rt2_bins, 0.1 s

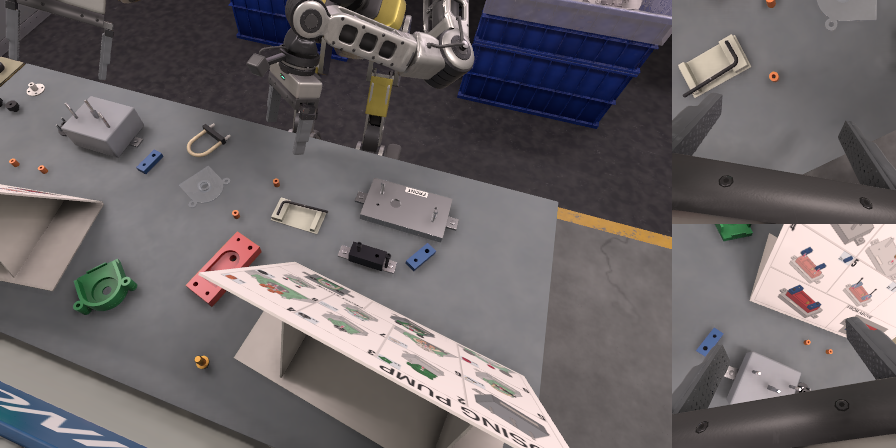R 585 -346 239, 65 -15 -74, 42 -74 52, 110. L 524 9 102, 39 -17 -90, -69 -70 -17, 110. Base. Camera 1017 250 673, -48 -14 -86, -25 97 -2

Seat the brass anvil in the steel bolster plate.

0 128 128 128 128 128 128 0 128 128 128 128 128 128 0 139 128 134
